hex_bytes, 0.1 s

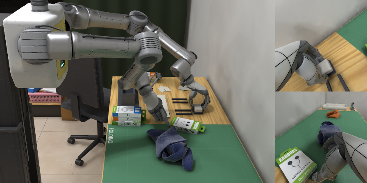R 153 760 1313, 57 82 3, 3 1 -100, 53, tips 11 4 134, 16 99 135, 7 47 80, -11 44 71. L 328 787 1485, 0 100 0, -100 0 -1, 36, tips 14 -23 134, 25 -75 135, 7 -75 135, -11 -75 131. Base. Camera 1636, 1 43 90, 100 -2 0

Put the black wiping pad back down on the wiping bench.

8008008008008008007D88008008008008008008008008008008008007FF8077E9800800800CC680381B8008077EE807800800800800800800800800800
